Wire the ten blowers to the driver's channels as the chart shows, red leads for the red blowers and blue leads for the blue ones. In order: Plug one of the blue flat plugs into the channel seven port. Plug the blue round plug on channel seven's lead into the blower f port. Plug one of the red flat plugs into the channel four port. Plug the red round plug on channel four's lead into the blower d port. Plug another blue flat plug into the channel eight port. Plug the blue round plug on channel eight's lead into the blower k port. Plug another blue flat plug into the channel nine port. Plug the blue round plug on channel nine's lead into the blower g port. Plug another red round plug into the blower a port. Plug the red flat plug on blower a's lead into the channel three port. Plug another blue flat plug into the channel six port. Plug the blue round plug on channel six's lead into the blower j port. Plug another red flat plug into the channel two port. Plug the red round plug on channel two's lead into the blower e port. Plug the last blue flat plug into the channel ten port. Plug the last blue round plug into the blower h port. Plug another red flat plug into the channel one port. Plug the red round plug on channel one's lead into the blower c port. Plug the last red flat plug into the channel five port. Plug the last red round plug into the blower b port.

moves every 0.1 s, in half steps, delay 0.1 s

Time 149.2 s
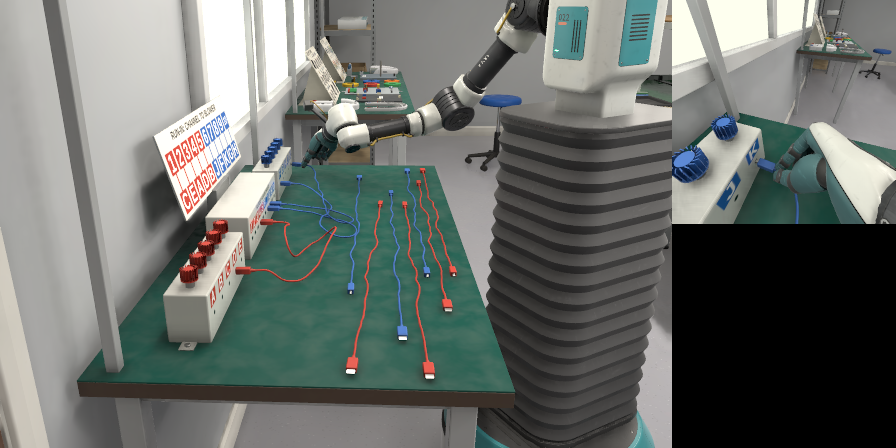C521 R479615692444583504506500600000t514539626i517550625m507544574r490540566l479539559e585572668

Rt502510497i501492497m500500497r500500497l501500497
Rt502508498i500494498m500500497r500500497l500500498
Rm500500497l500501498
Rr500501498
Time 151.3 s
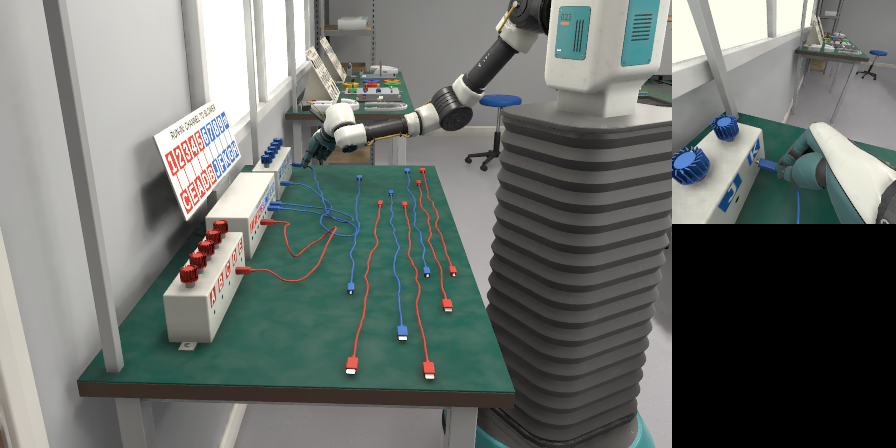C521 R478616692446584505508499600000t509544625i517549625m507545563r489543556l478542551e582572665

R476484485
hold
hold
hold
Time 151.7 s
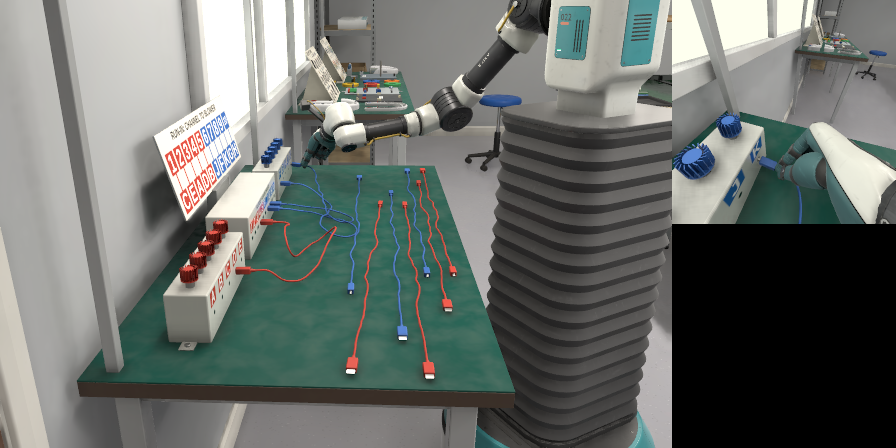C521 R478615690446584505508500600000t509544625i517549625m507545563r489543556l478542551e582572664

R475484495
R475480495
hold
R481490495t508520493
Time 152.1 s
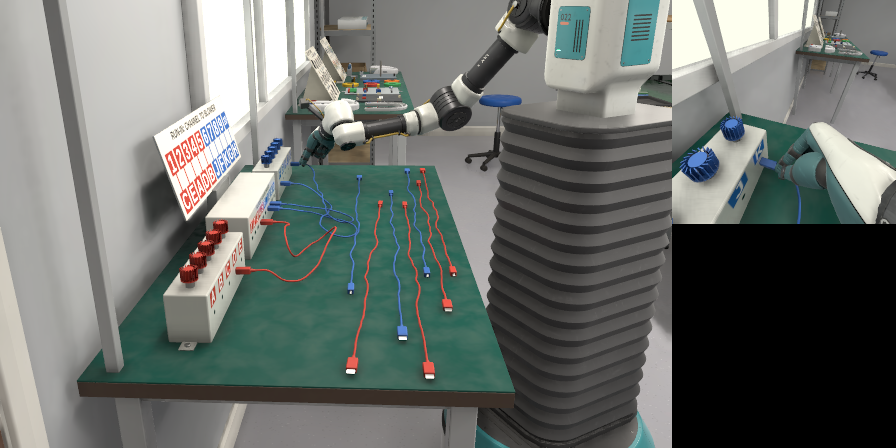C521 R477614690446584504508500600000t508545625i517548624m506546563r489543556l478542551e582571664

hold
hold
hold
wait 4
R494494495t508519493i503483492
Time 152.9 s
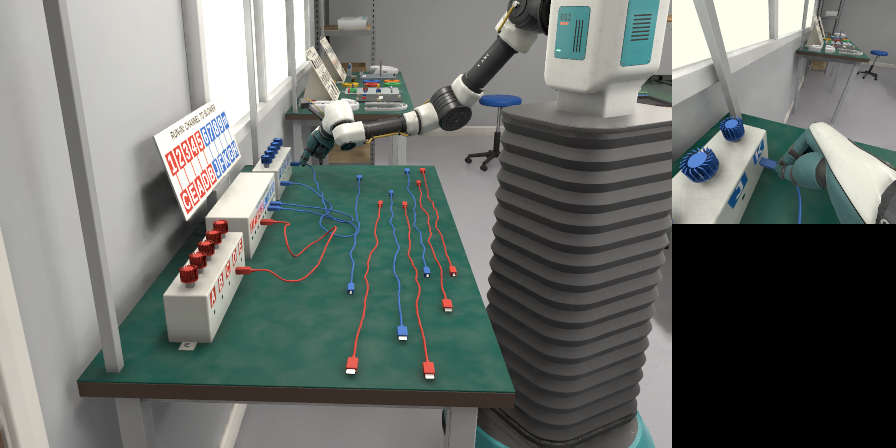C521 R477614690445584504507500600000t508545624i517548624m506546563r489543556l478542551e582571665

R505496494t508517494i503485493
R507500495t508510497i502492497m500499502r500500502l501500501
Rt507496500i499506500m500497505r500499504l501498505
Rt507487500i498515501m500499507r501498508
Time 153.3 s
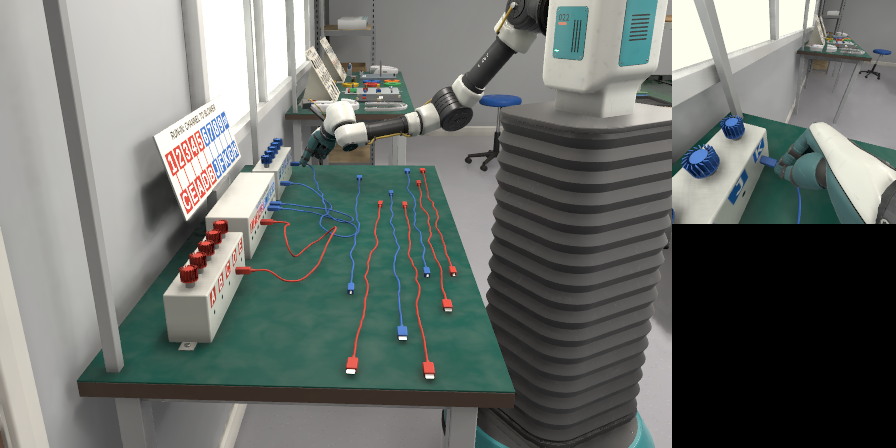C521 R477614690444583504506500600000t508545624i518546624m506545563r489543556l478542551e584572666

Rt507487500i497516501l501498506
Rt505490500m500500506r500499505
Ri498509502m500500505
Ri498508502r500500502l500500502
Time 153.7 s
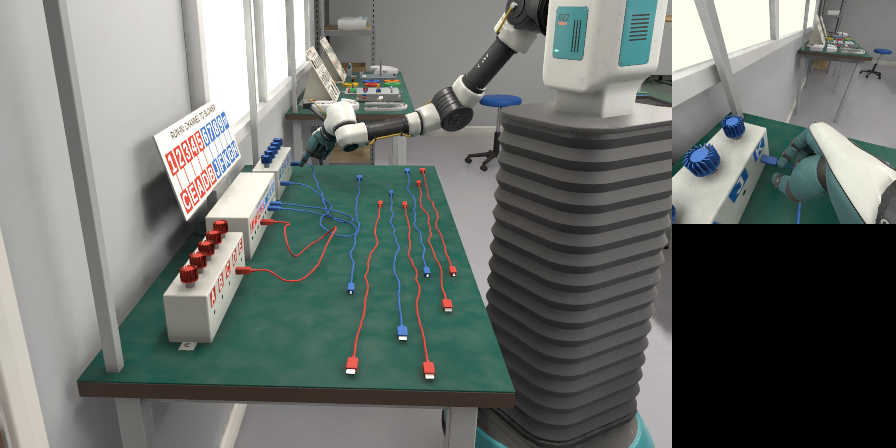C521 R477614689444583503506500600003t515533624i517557624m506544571r490540564l479539558e584572666

Ri498509502
Ri498510502
Ri498510502
Ri498511502
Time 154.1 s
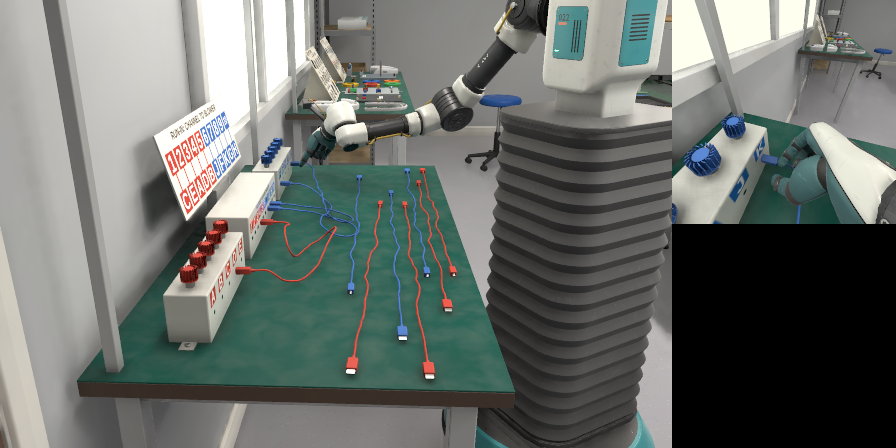C521 R477614689444582503506500600005t515531624i516558624m506544574r490540566l479539560e584572666

Ri498511502
R505496504i498512502
R509486505
R515474504501500498500i498512502
R522458502501496496500i498510502
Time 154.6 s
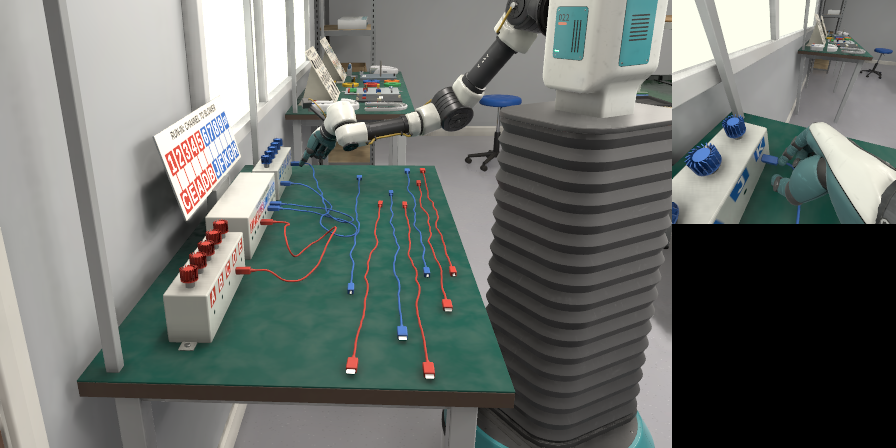C521 R477613689444583503506500600006t515531624i515561625m506544574r490541566l479539560e584572667

R524450496499490492500t500497500i500499499
R528456495500482487500i501496499
R529470493501474480500i501496499
R528480492501470477500
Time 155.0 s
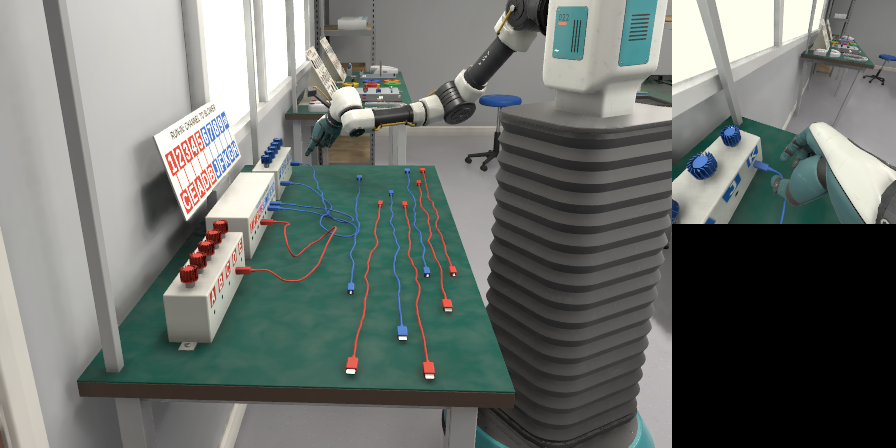C521 R482605689448586500499500600011t515529624i515568626m507544574r490541566l479539560e588568676

R526488491502468476500i500499500
R525494492504468477500
R523496491505468478500
R523498491508470478500
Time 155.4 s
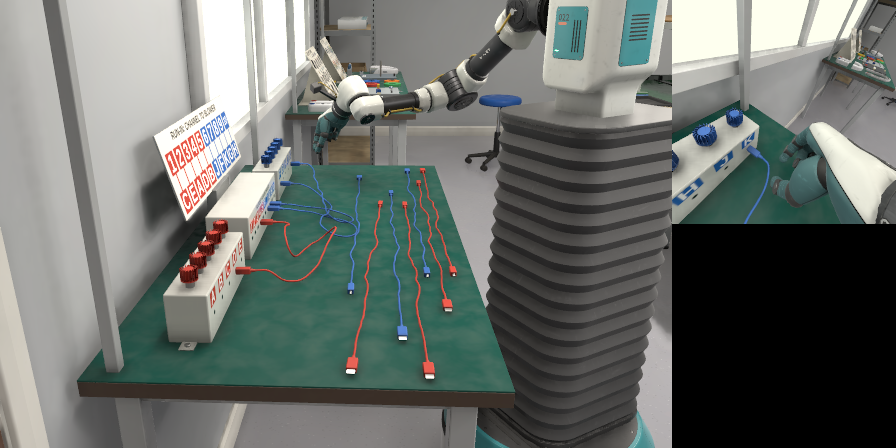C521 R489603688465593491476500597012t515528624i515566626m507544574r490541566l479539560e591560687

R523498491508470478500
R523500491509470479500
R523500491509468479500
R523500491512468479500
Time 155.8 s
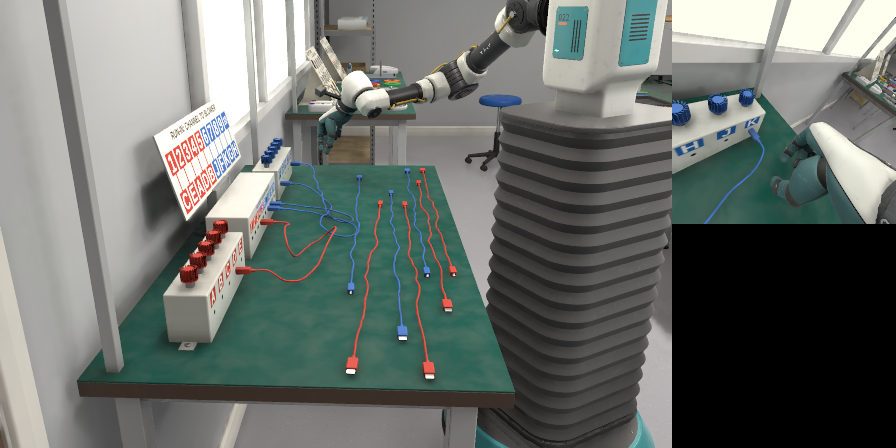C521 R494604686482598491455500589012t515528624i515566626m507544574r490541566l479539560e592555693

R523498488514468480500
R523500488513470482500
R525500489514470483500
R525500489517470483500
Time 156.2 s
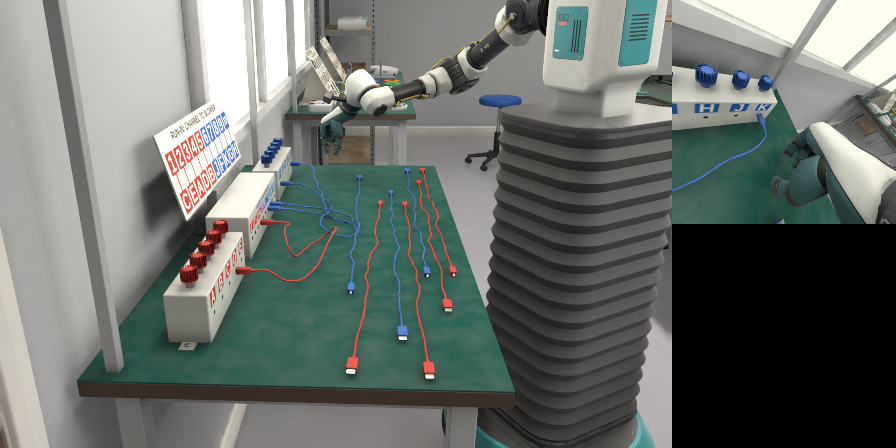C521 R500604684498600498435500576012t515528624i515566626m507544574r490541566l479539560e593551696

R525500489518468484500
R524502486517468486500
R524502486517470486500
R524502486519470487500
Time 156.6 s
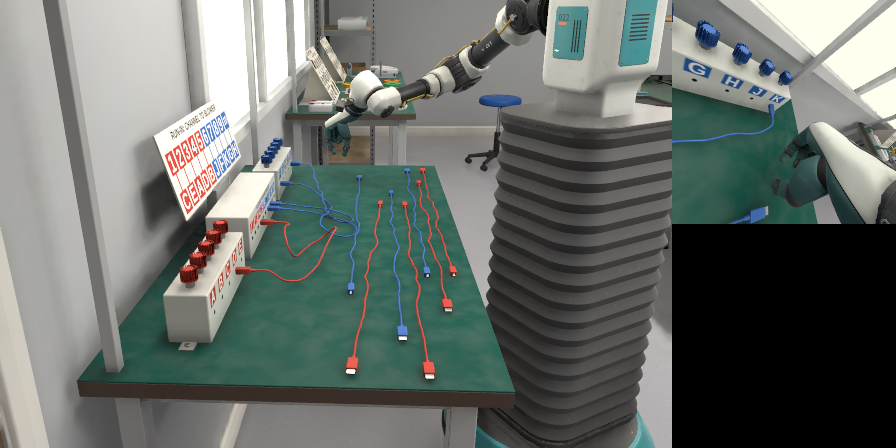C521 R505605683509599512419500559012t515528624i515566626m507544574r490541566l479539560e595551697

R526502488520470488500
R527502486520470491500
R527502486520470491500
R527502486522468492500
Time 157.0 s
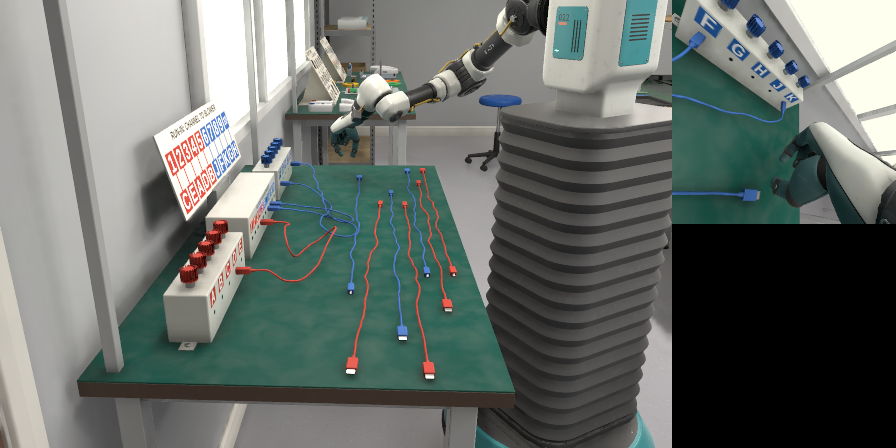C521 R511606681512595528408500540012t515528624i515566626m507544574r490541566l479539560e599553697

R526502488521468494500
R524502486519472495500
R522502490518476497500
R518502491514482499500
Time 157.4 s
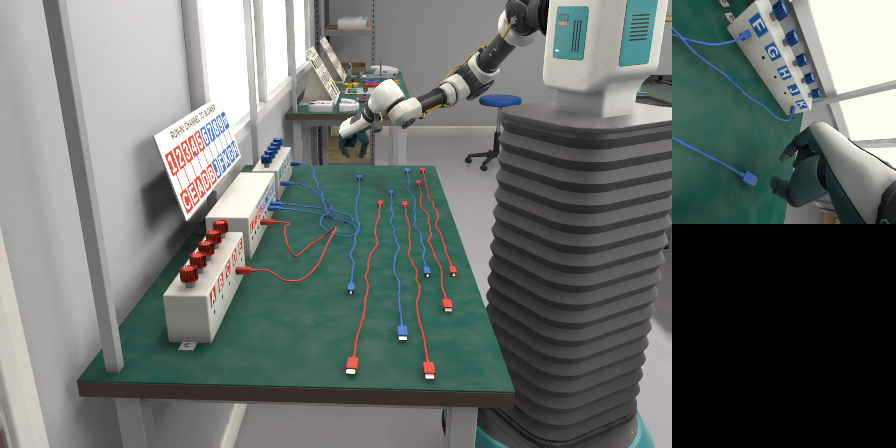C521 R516607679508589545402500518012t515528624i515566626m507544574r490541566l479539560e605556696

R514500493510486498500
hold
R501498496503498500500
R500498497
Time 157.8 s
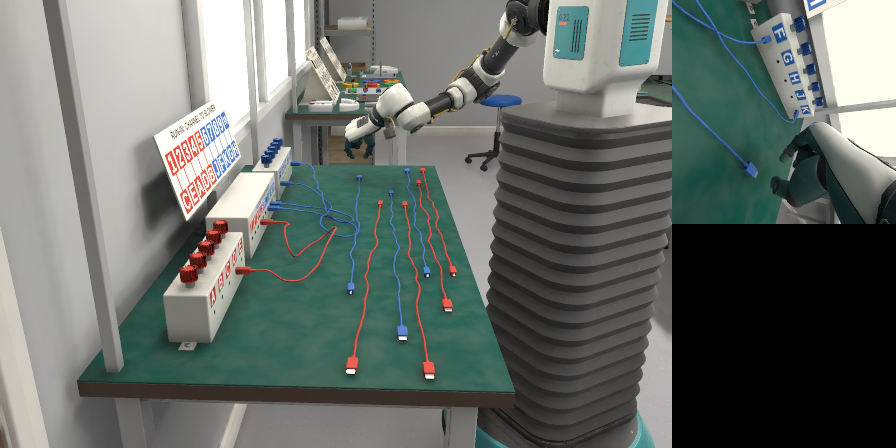C521 R519607679504585553400501507012t515528624i515566626m507544574r490541566l479539560e608558696

R500498497500500500500
hold
R500500497
R500514500
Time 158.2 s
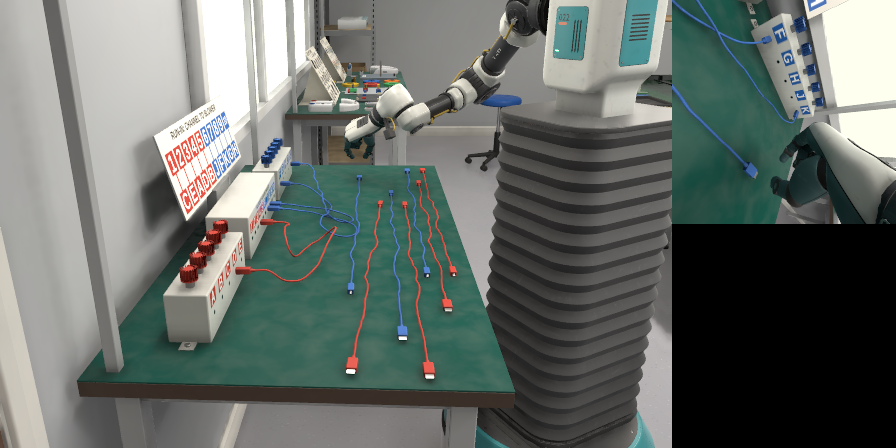C521 R519607678504585553400500507012t515528624i515566626m507544574r490541566l479539560e608558696

R502530501500498500500
R502546501
R502554501499498502500
R501550498
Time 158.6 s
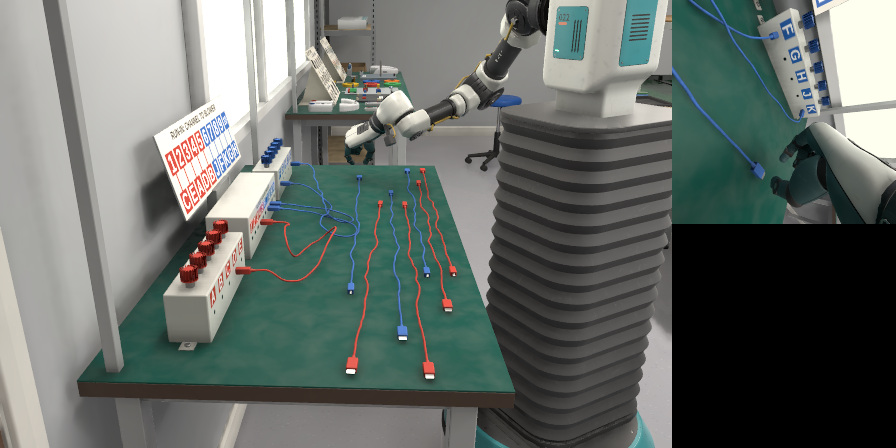C521 R519613679504585553400501506012t515528624i515566626m507544574r490541566l479539560e611563692

R500536497
R500524497
R501514498
R500506497
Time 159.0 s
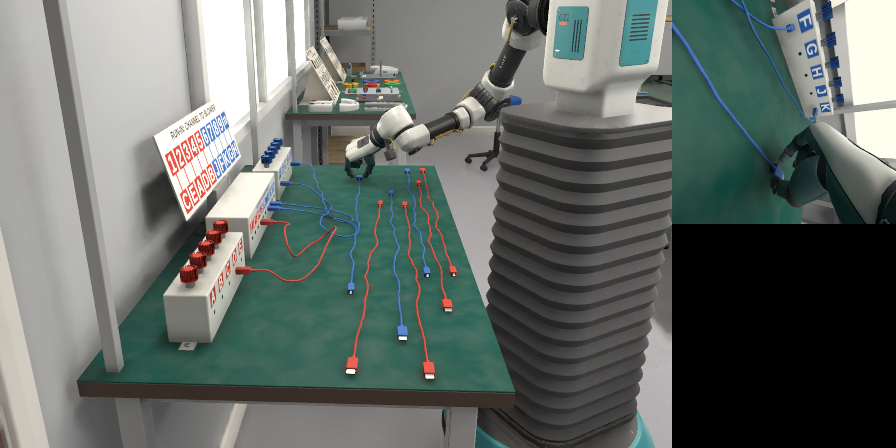C521 R519622679503585552400500506012t515528624i515566626m507544574r490541566l479539560e614570686

R500500497
hold
hold
Rt500504500i500494500
hold
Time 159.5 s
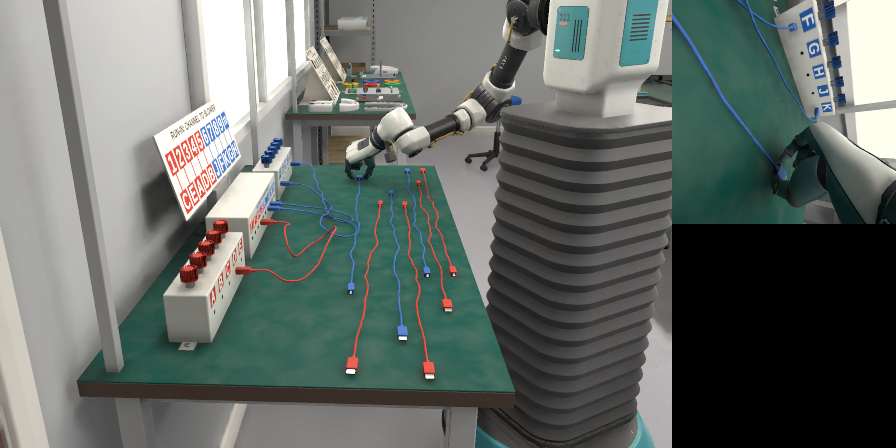C521 R519623679503585553400500506012t515528624i515566626m507544574r490541566l479539560e615570685

Ri501494500
Rt500504500i501491499
Ri501491499
Rt500503500i501490499
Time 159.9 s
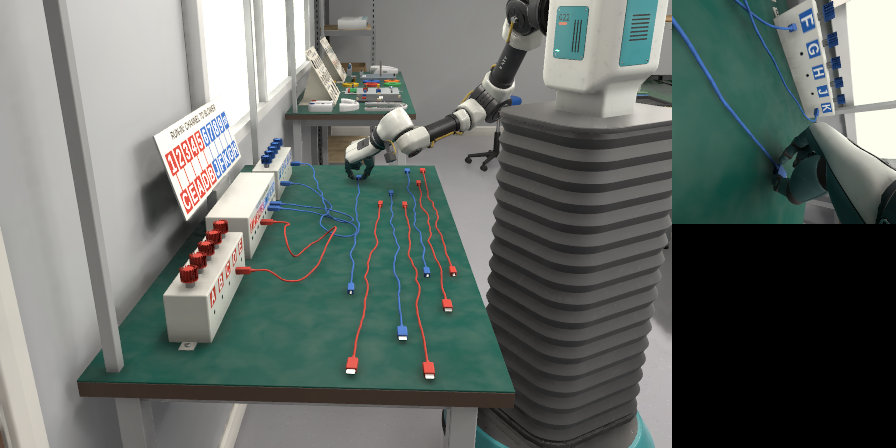C521 R519623679502585553400499505006t515532624i515563627m507544574r490541566l479539560e615570685

Rt500501499i501493498
Rt501507498i502488496m500500498r500500498l500500499
Rt502512496i503484494m500500497r500500497l501500497
Rt502515495i503483494
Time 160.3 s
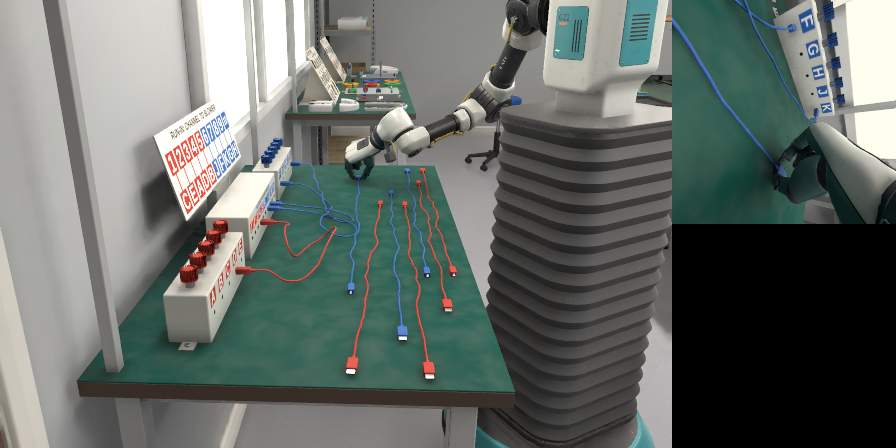C521 R519623679502585553400499505004t515533624i515560626m507544574r490541566l479539560e615570685

Rm500500497r500500497l501501497
Rm500500497r500500497l501500497
Rm500500497
Rm500500497r500500497l500500498
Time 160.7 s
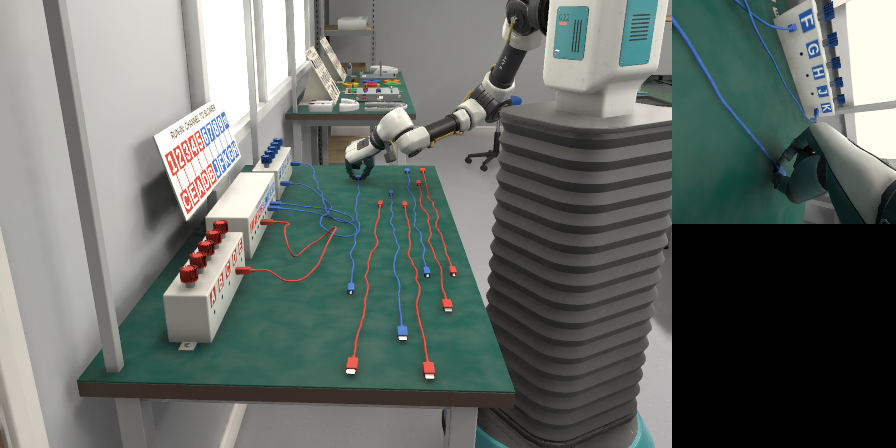C521 R519623679502585553400499505003t515534624i515560626m507544570r490540562l479540556e615570685

hold
R503496500t502519493i504477491m500500497r499500497l500500498
R503486500t502521492i504476490m500500497l500501498
R501470498t502518494i504479492m500500497r500501498
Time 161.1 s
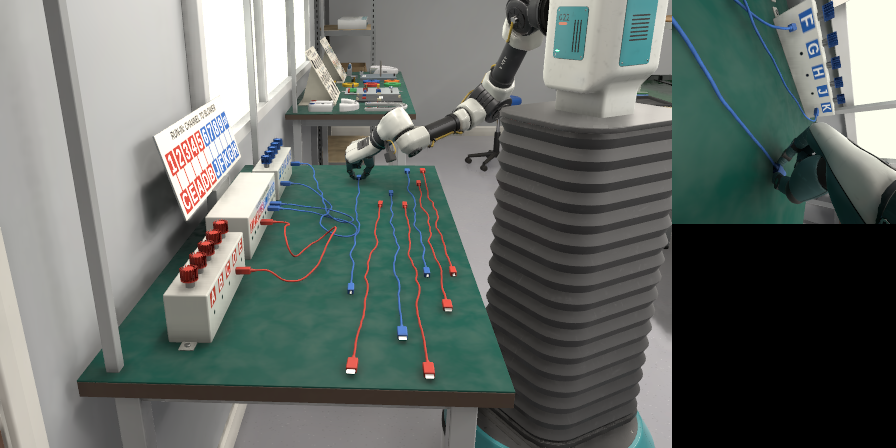C521 R519623679503585552400500506002t515534624i517559626m507544566r490540559l479540553e615570685

R498450493500498500500t502512497i500486495m500500497r500501498l500501499
R493442481501490498500t504509498i496489496m500501498l500501499
R482440462501478498500t505510497r500501499
R475450448502470501500t505512496i500490496l500501499
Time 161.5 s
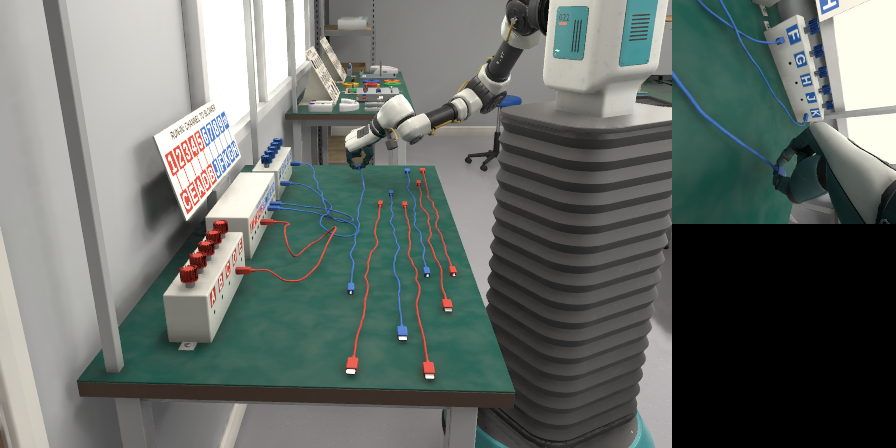C521 R518613677500585553400500500004t514532624i517558626m507545563r490541557l478541551e612564691

R470464439500464503500r500502499
R469478435500462500500
R470488433500462500500t501511497
R470494436499464502500
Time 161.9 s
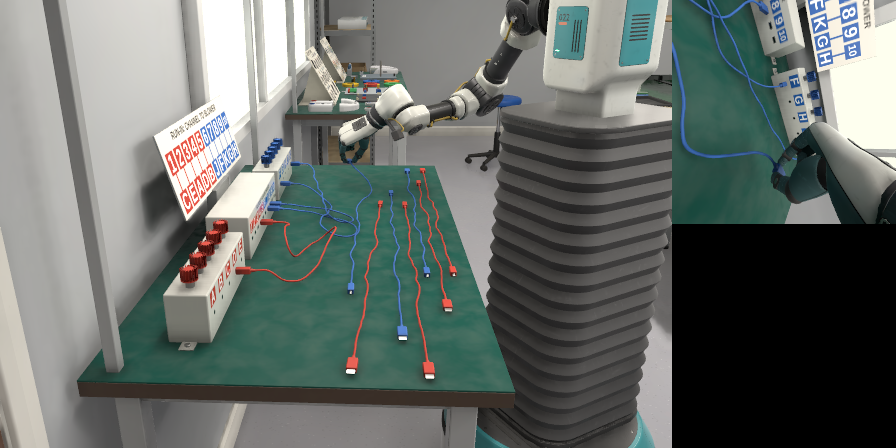C521 R511606664486585551403500474004t517533624i516559626m507545563r490543556l478542551e609566689

R470496439499462502500
R470496439499462502500t501513496i502486496
R470496436500462503500t501512496i502488496
R469498435500462503500t501514495i502485495
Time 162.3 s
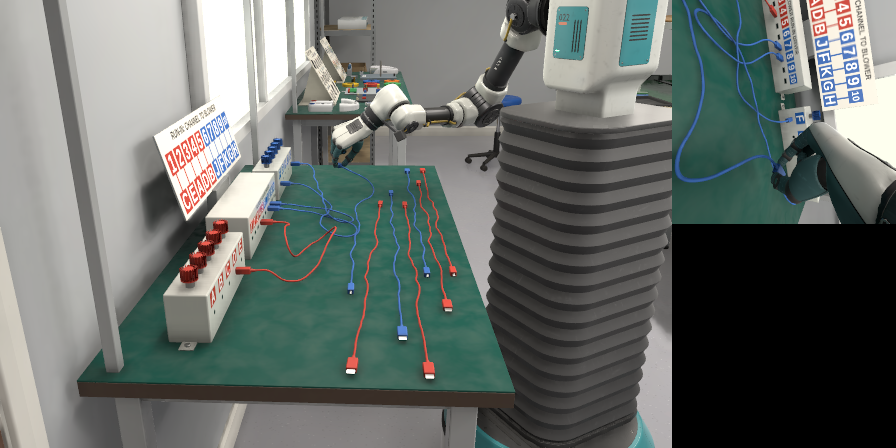C521 R504606651472585545414498449004t516533624i516559626m507545563r490543556l478542551e608572681

R469498437500462500500t501517495i503483494
R470498439500462500500t501519494i503481493
R470496439499462502500t502521493i504479492
R470496439499462502500t502523491i504477490
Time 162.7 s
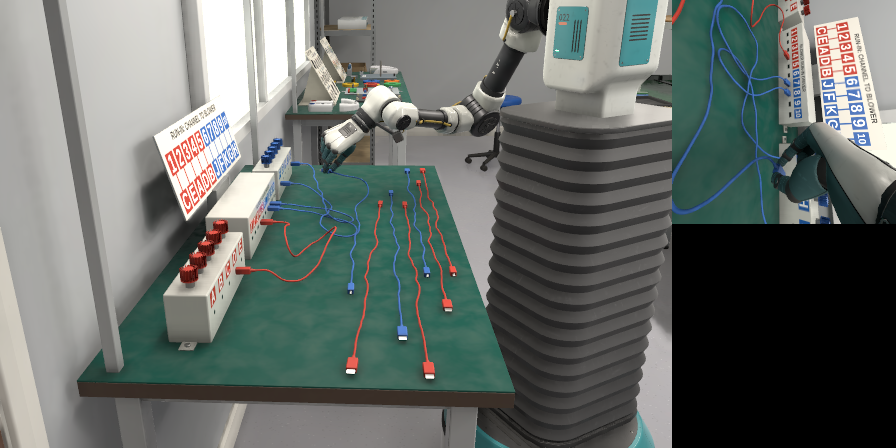C521 R497606637460584536432498427003t516534624i516559626m507545563r490543556l478542551e603577672

R468496439499462502500i504476490
R469498440499464502500t503522491
R469496437499462502500t506521491
R468498439500462500500
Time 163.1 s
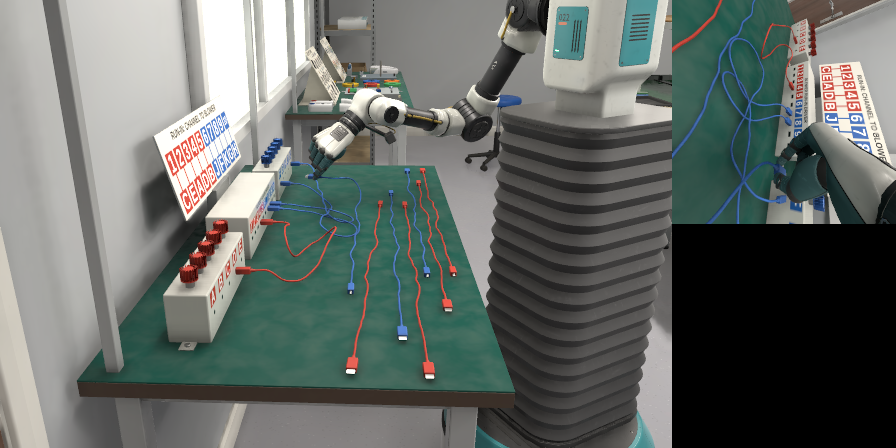C521 R489606624451584523454497411002t513535624i517559626m507545563r490543556l478542551e596579664

R466500441500462500500
R463504441499462502500
R462508442497462500500
R460516451497468500500
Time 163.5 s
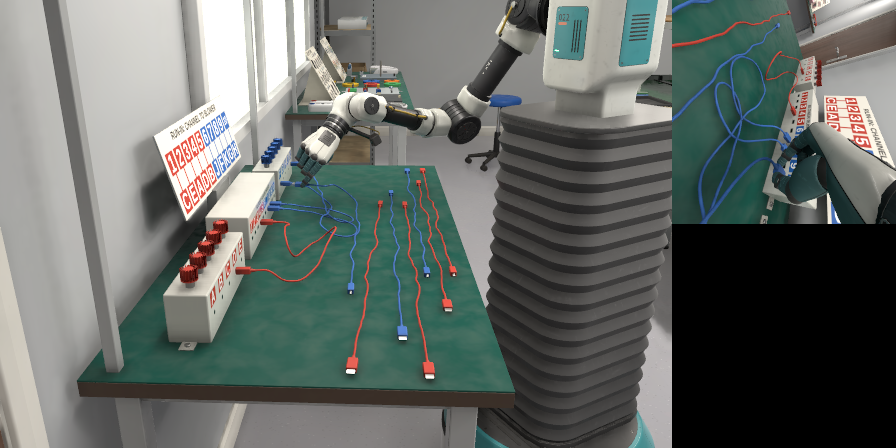C521 R481607610446584508481497402003t516534623i517559626m507545563r490543556l478542551e586578654

R461524462500476500500
R468528479500486500500
R479522491
R490514499t504518494i503480492
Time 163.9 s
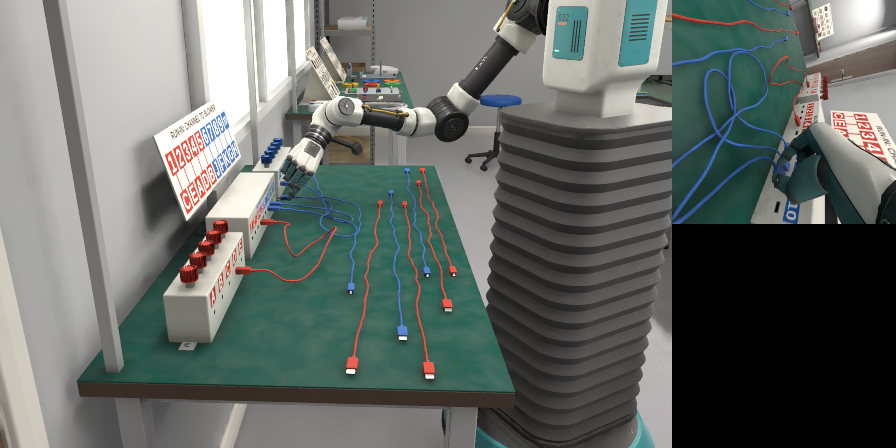C521 R473613603446584499496496400003t516534623i517559626m507545563r490543556l478542551e576575644

Rt503516495i502482493
Rt503510497i500489496m500500499
hold
hold
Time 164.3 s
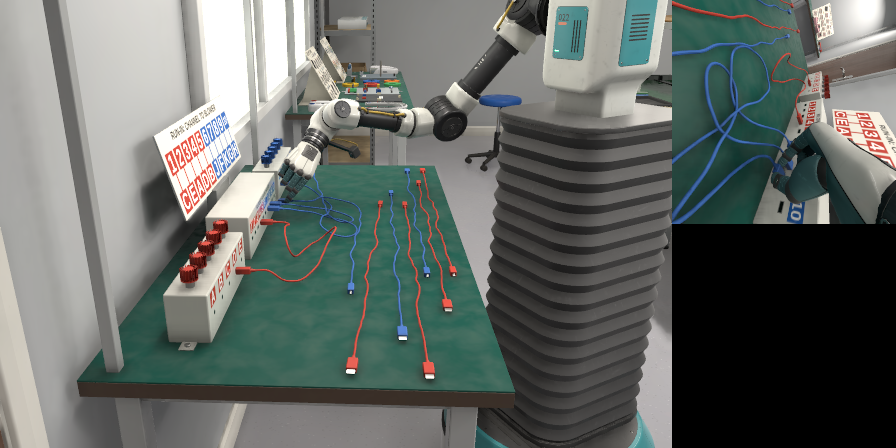C521 R472614603446584499496496400004t517533624i516559626m507545563r490543556l478542551e575574643

Rt501511497
hold
R500496500505494504500
R499494502514482509500
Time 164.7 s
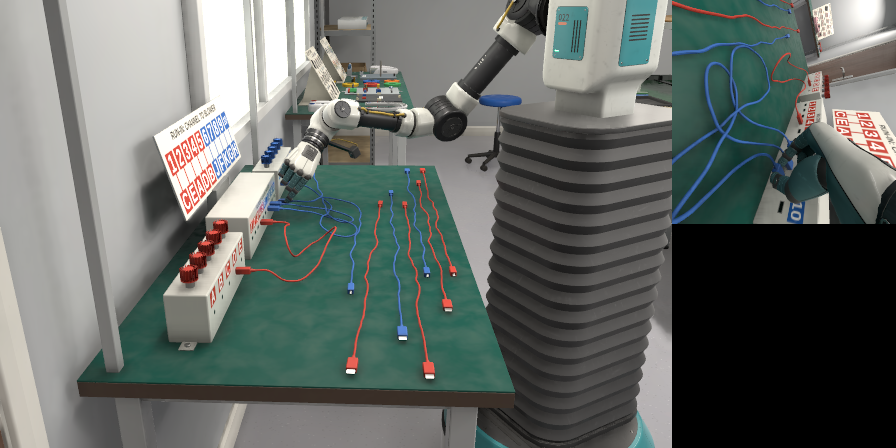C521 R472614603446584499496496400004t518533624i516559626m507545562r490543556l478542551e575574643

R499494502515482507500
R499496502507490504500t500511497
R494496501
R492494501
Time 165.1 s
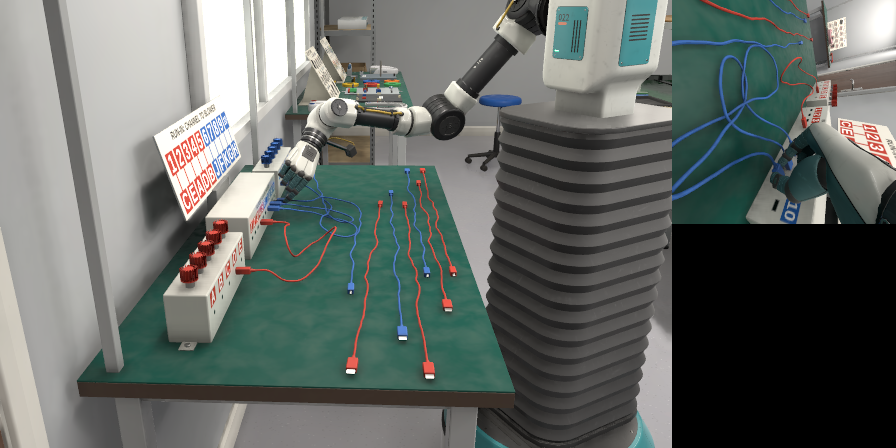C521 R471614604442582499506503400004t518533624i516559626m507545562r490543556l478542551e573573642

R492494501503500500500
R493496499506496499500
R493496499504496501500t499512496i502488496
Rt499515495i503486495
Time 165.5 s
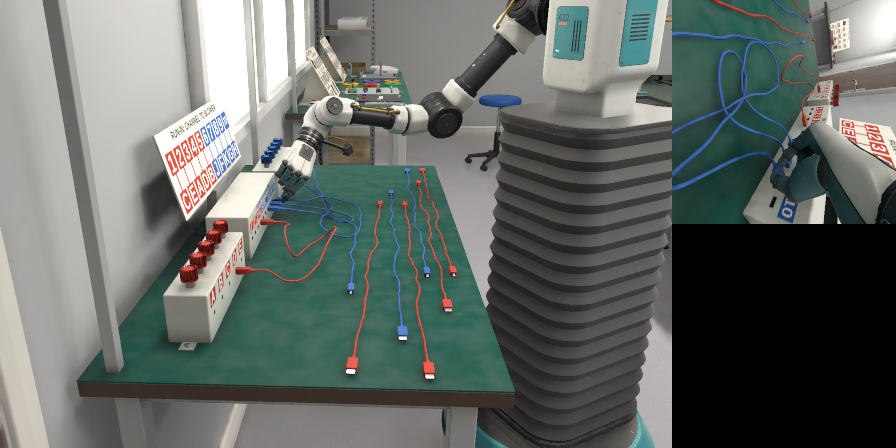C521 R469614604443582500508506400004t518533624i516559626m507545562r490543556l478542551e571571641

R497496500502500501500t498517494i503483494
Rt498518493i503481493
Rt499520492i503479491
Rt499522491i504476490
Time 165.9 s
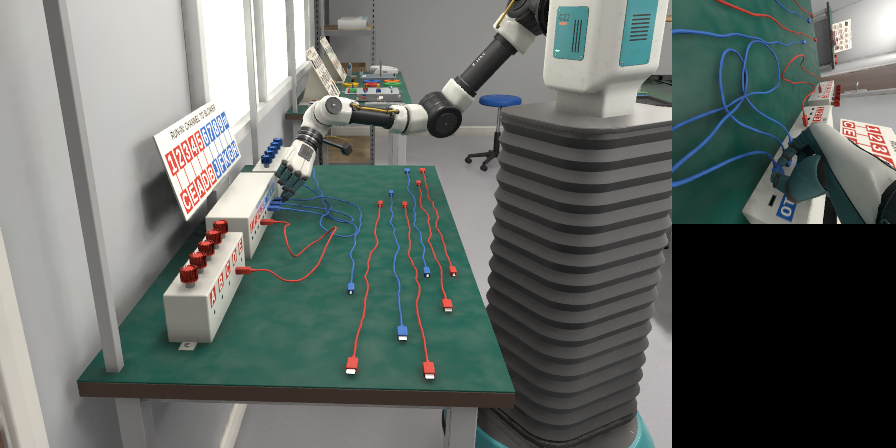C521 R469614604442582500508506401003t518534624i516559626m507545562r490543556l478542551e570571640

R497496497502500501500t500528487i505470485m500500501
R494496498504502501500t501530486i506468484
R490496499507500501500t500530486
R489496501506496499500
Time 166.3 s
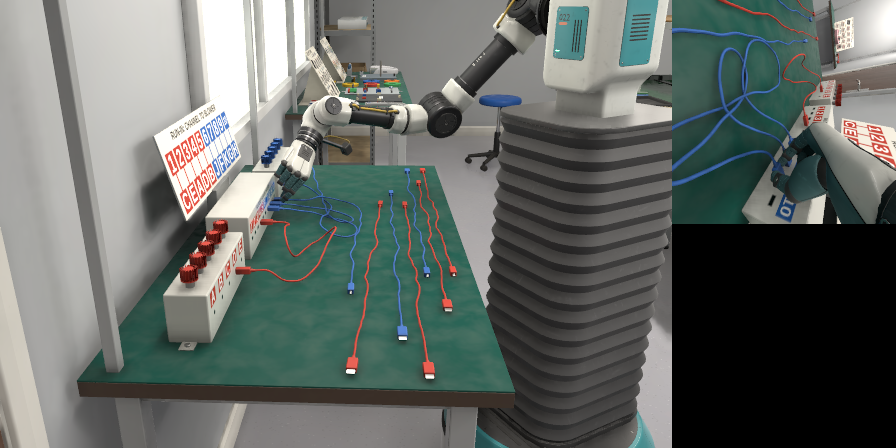C521 R469614604443582502508508401002t518535623i516559626m507545563r490543556l478542551e570571639

R485494503503494500500
R483494504502494501500
R483496504
hold
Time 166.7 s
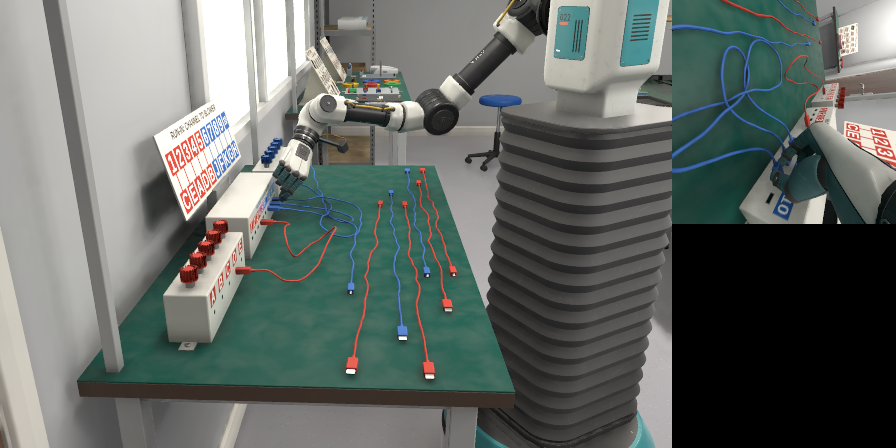C521 R468614604443582501512510401002t519535623i516559626m507545563r490543556l478542551e567569638

R489496501500504503500
Rt497529487i506467483
hold
hold
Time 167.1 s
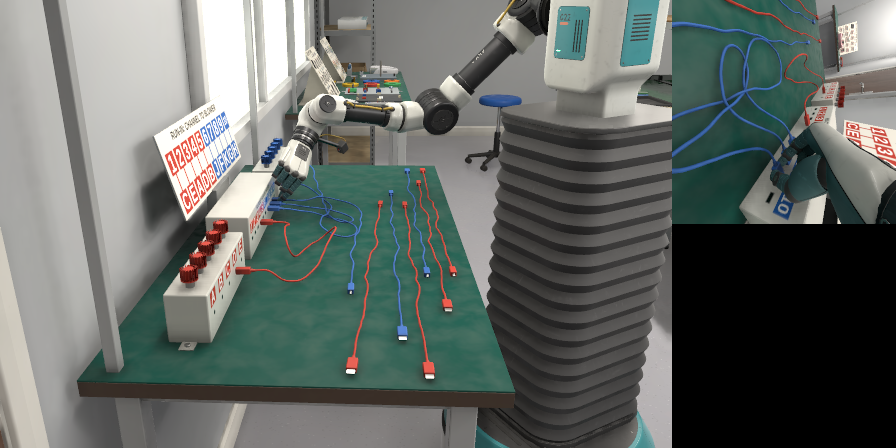C521 R467614604443582502511510401002t519535623i516559626m507545563r490543556l478542551e567569638

R497496500t495523491i504472488
R504496498502500501500t496516495i503481493
R503496500t499506498i501493498
R503496500t501499500i499501500
Rt501497499i499503499
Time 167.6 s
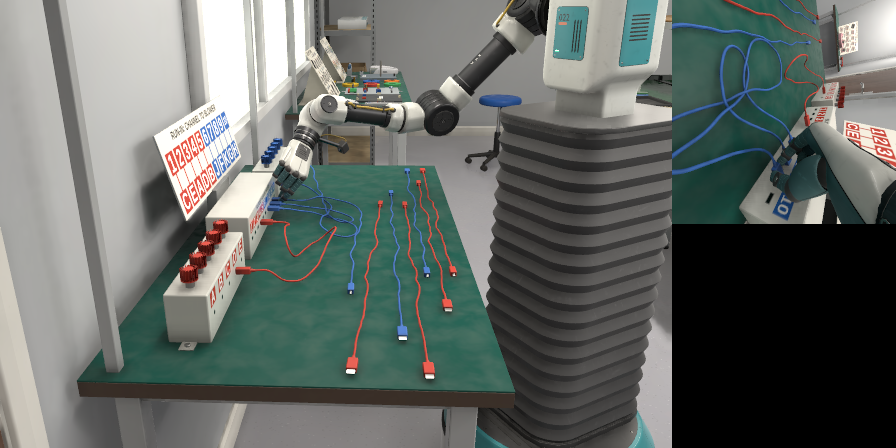C521 R468614604443582502511510401003t519534624i517560626m507545563r490543556l478542551e568569638

Rt500496499i499504499
Rt500497500
Rt500499500
hold
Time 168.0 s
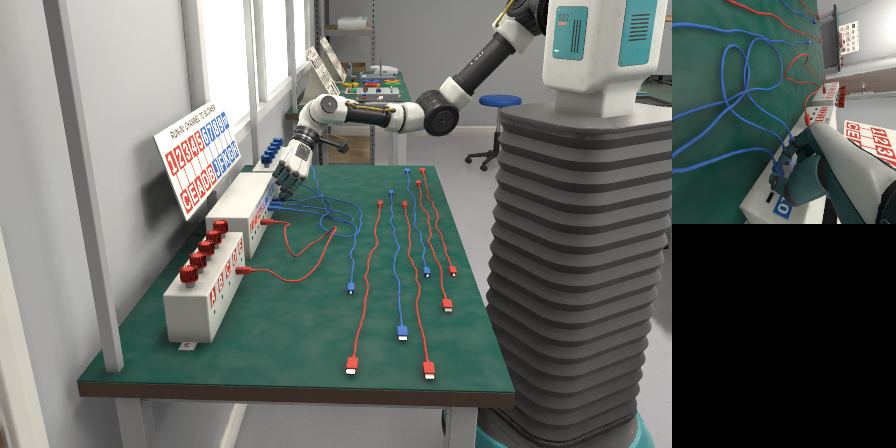C521 R468614605443582502511510401008t520531623i516563625m507545563r490543556l478542551e568569638

Ri500503501
hold
Ri500503501
Ri499504501
R507486498
R511474496
R517458498500506497500
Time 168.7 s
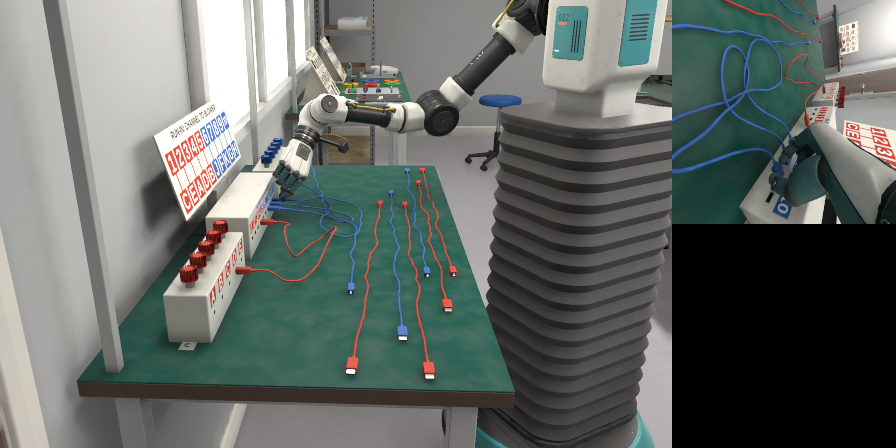C521 R468613604443582502511510401009t520531623i516565626m507545563r490543556l478542551e569570638

R522450502501512493500t499500500i500500499m500499503r500498502l500499502
R522454502500520487500t497499501i500498499r500499504l500499503
R520466504500528482500m500499507r500497505l501497504
R517478504498530480500t497499501i500498500m500500505r500499506l501498505
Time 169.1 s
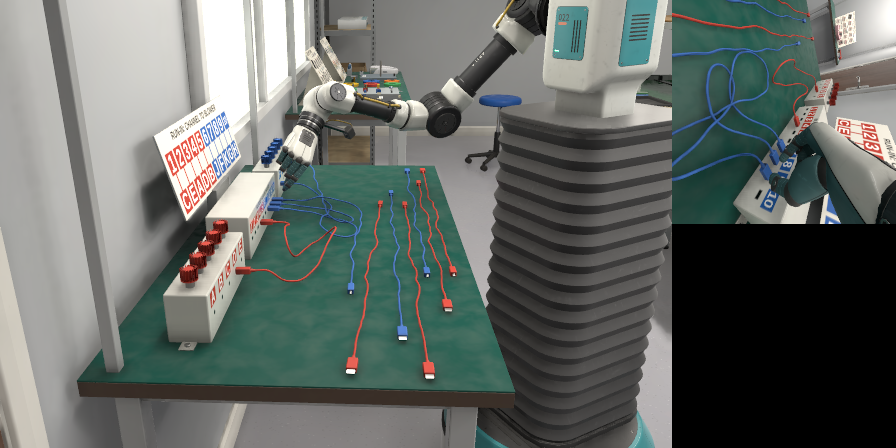C521 R472604605448585507503510401009t519531623i515566626m507544565r490542558l478541552e570571640

R515484504497532479500l500500503
R515490504497532479500m499500502r500500504l500500503
R513490506494532479500t499500500m499500502
R513492506493532481500r500500502l501499502
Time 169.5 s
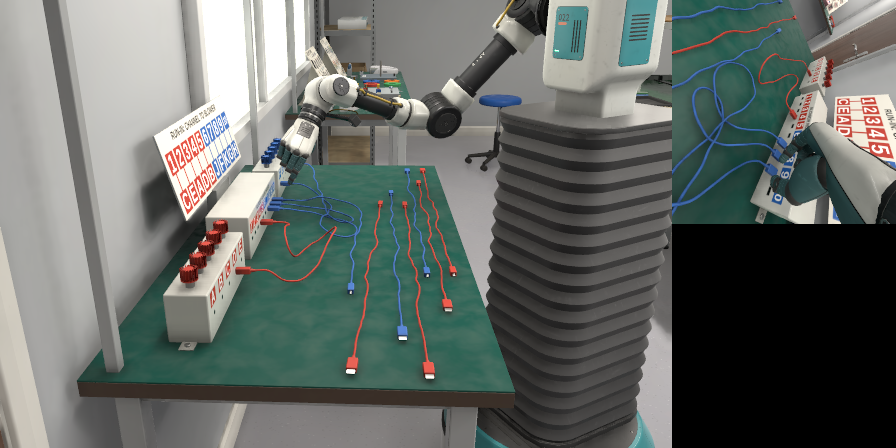C521 R475602606464592515482509402010t516530624i515565626m507544570r490540564l478540557e570571639

R512492507493534481500m500500502
R512494507493534481500m500500502l500500501
R514494509490532481500m500500502
R514496509488532483500m500500502
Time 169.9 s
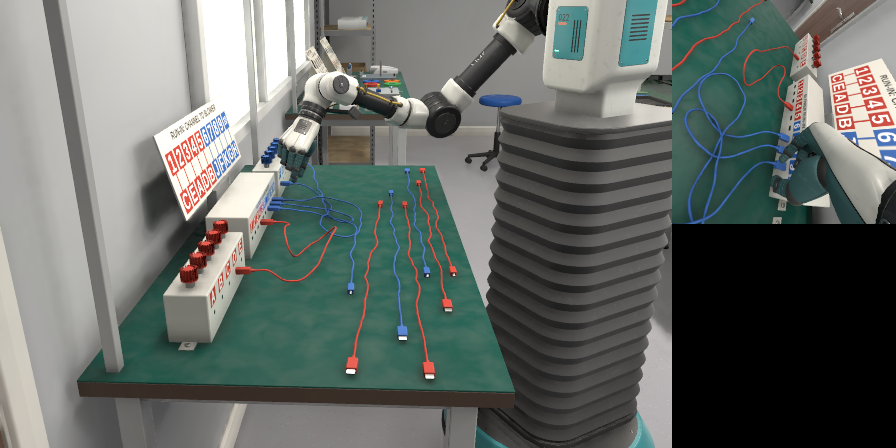C521 R478601608482597516460508409009t515530624i516565626m506544573r490540566l479539559e570571639

R514496509487532484500
R514494509487532484500
R514494509486532486500
R514496509485532487500
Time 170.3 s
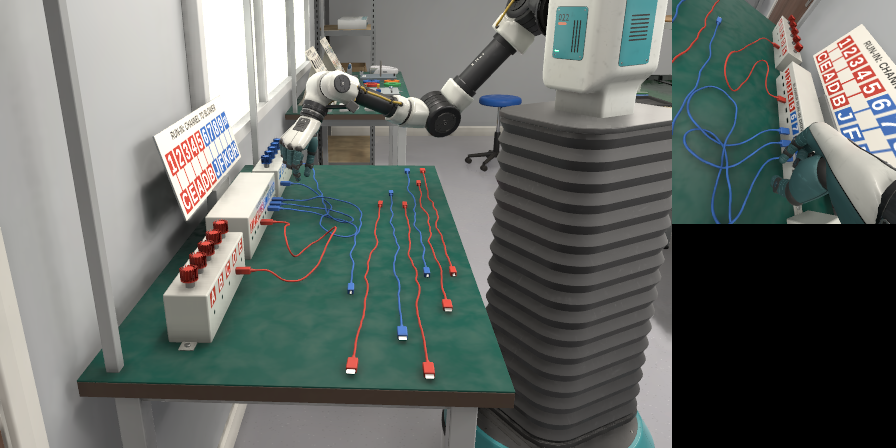C521 R481601610498600509440506420009t515530624i516565626m506544574r490540566l478539559e570571642

R515496510483532486500
R515494510482532487500
R515494510483534489500
R517496511482534490500
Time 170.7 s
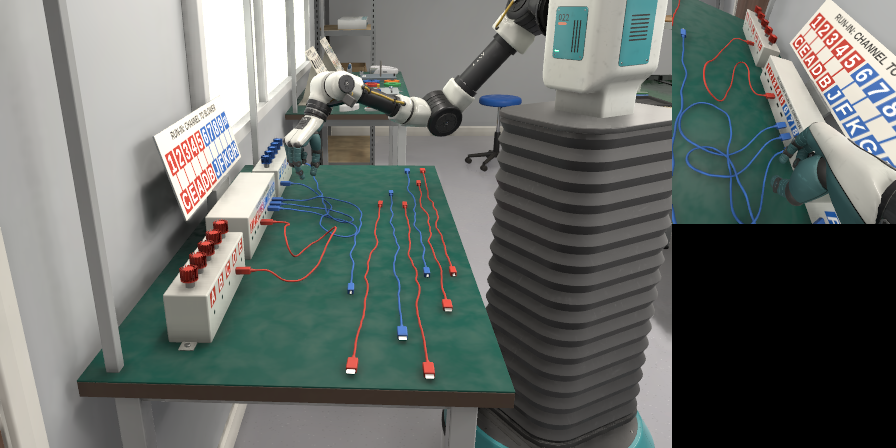C521 R484601611509600496423504436009t515530624i516565626m506544574r490540566l478539559e573571648

R516496508481532492500
R516496508481532492500
R515496510480532493500
R517498511478532495500
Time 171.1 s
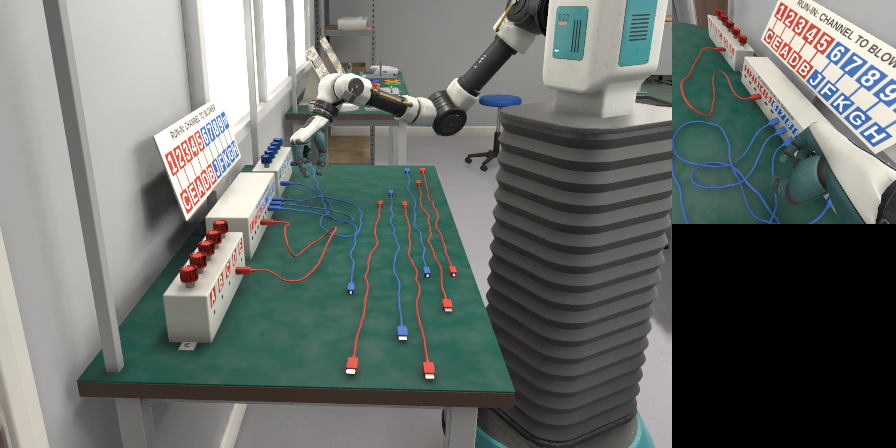C521 R487600613513597480410503456009t515530624i516565626m506544574r490540566l478539559e578573655

R519498511480534496500
R518496510480534496500
R518496510478532498500
R516496508480530499500
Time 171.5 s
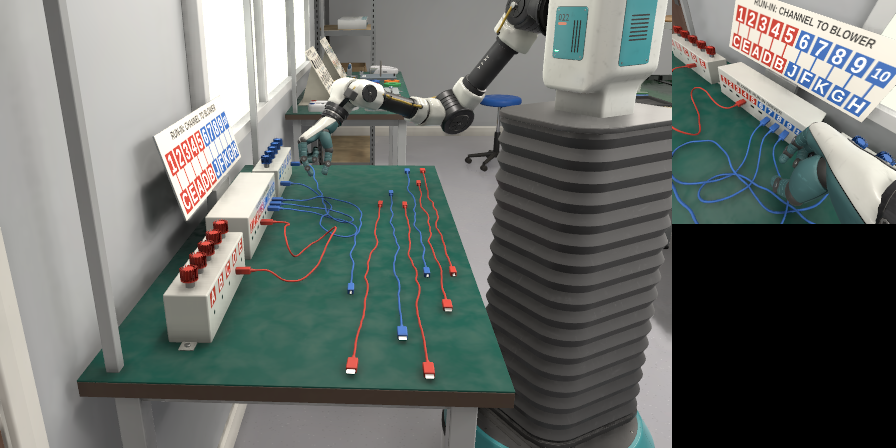C521 R490600615509592463402501479009t515530624i516565626m506544574r490540566l478539559e585573665

R516498508482528500500
R513498506486524501500
R512498505489518501500
R507498501494510501500
